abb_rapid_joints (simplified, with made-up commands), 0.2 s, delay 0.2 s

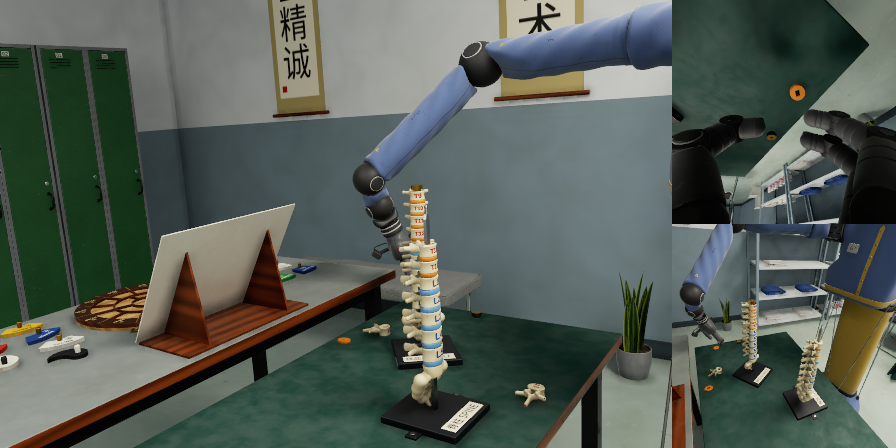R joints 93 27 -138 72 -70 23 -149, 765 -416 91, -37 -20 -91, 21 -97 13, 43, tips 0 -34 158, 15 32 160, -15 31 160. Torso joints 797. Base. Camera 304 1236 596, 39 -90 -18, -92 -38 -7
MoveAbsJ [92.6,27.2,-138.2,71.6,-70.0,22.7,-149.1], v10, fine, tool0;
g_MoveTo 42.8;
Set_thumb [0.0,-33.6,158.4];
Set_index [15.2,32.0,159.9];
Set_middle [-15.2,31.4,159.6];
Set_torso [797.4];
Set_base [0.0,0.0,0.0];

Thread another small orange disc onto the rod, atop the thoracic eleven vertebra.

MoveAbsJ [89.0,29.5,-136.5,69.3,-69.7,19.0,-152.5], v100, fine, tool0;
g_MoveTo 42.9;
Set_thumb [0.0,-33.5,158.4];
Set_index [15.2,32.1,159.8];
Set_middle [-15.2,30.8,159.5];
Set_torso [796.0];
